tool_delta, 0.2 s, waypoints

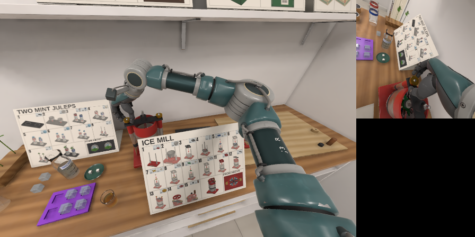R -216 306 395, 0 100 1, -92 0 40, 34, tips 15 22 124, 24 71 126, 6 71 126, -10 40 63, -22 40 57. Base. Head -14 37. Camera 573, 0 61 79, 100 0 0

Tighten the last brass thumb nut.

R498500500500501450501t501500500i500500500m500500500r500500502l501500502 B500500500
